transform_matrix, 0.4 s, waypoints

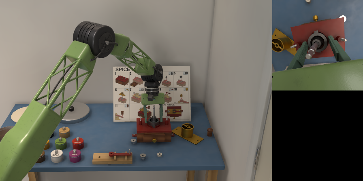R 903 -78 86, -27 -26 -93, -69 73 0, 65. Base. Camera -285 -900 1002, 70 55 -46, 61 -79 -1
matrix: -0.674 -0.687 -0.272 0.903 -0.637 0.727 -0.256 -0.078 0.374 0.000 -0.928 0.086; gripper: 0.065
base: 0.000 0.000 0.000

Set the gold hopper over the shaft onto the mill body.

matrix: -0.679 -0.681 -0.276 0.903 -0.632 0.733 -0.252 -0.078 0.373 0.003 -0.928 0.136; gripper: 0.074
